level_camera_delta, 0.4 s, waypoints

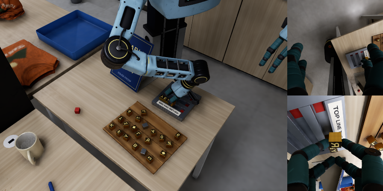R 119 762 671, -36 90 24, -75 -13 -65, 16, tips 19 -16 131, 19 17 131, -19 6 127, -19 -6 127. L 442 475 580, 0 100 0, -88 0 -48, 112, tips 19 66 131, 19 -66 131, -19 -66 131, -19 66 131. Base. Camera 836, 0 75 67, 100 0 0

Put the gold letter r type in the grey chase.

R502503513499480502485t500511496i500481492m500493497r500507497 L500500500 B500500500
